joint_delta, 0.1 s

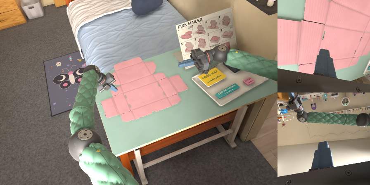R joints 68 47 -67 93 -24 42 -84, 865 -96 342, 10 99 -1, -99 10 -8, 0. L joints 88 24 -107 42 130 -69 8, 1070 222 113, 2 -47 -88, -2 -88 47, 0. Torso joints 753. Base. Camera 123 327 1129, 64 -17 -75, -36 -93 -10

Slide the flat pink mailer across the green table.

R477499516506521468502500 L468481520469501503491500 B500500500
